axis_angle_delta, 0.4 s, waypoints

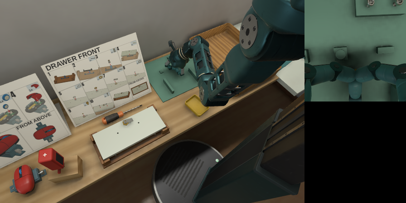R 384 -290 19, 13 -20 -97, -86 -51 -1, 1, tips 0 -8 136, 7 4 136, -8 5 136. Base. Camera 103 384 831, 28 -45 -85, -82 -57 3

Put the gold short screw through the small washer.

position: 0.0 2.0 3.6; rotation: -0.46 -0.62 0.63 2.5; gripper: 0.0; thumb: 0.0 0.4 -0.3; index: -0.3 -0.2 -0.2; middle: 0.5 -0.3 -0.5
base: 0.0 0.0 0.0
